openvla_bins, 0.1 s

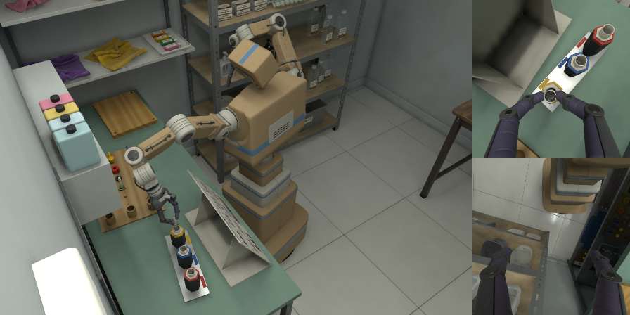R 7 -432 2177, 1 73 68, -68 50 -53, 126, tips 0 -74 146, 0 74 147. L -247 244 1554, 37 78 51, -41 63 -66, 15, tips 0 15 146, 0 -17 146. Base. Camera 1400, -1 -73 -68

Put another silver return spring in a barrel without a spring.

128 128 128 128 128 128 255 128 128 128 128 128 128 128 128 128 128 128 128 2 128 128 128 128 128 128 128 128 128
